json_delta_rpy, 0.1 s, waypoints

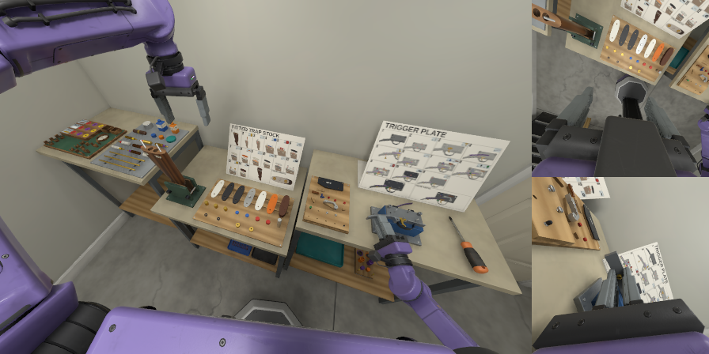R 455 -372 942, 100 7 0, 1 -15 99, 14. L 544 263 1257, 0 0 -100, 0 -100 0, 94. Base. Camera 126 7 1529, 64 6 -77, 9 -100 0

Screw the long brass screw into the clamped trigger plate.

{"right": {"position": {"x": -0.2, "y": -0.2, "z": -0.6}, "rotation": {"roll": -22.4, "pitch": -1.6, "yaw": 0.3}, "grip": 0.00}, "left": {"position": {"x": 0.8, "y": 0.2, "z": -0.6}}, "base": {"forward": 0.1, "left": 0.0, "turn_left": 0.0}}
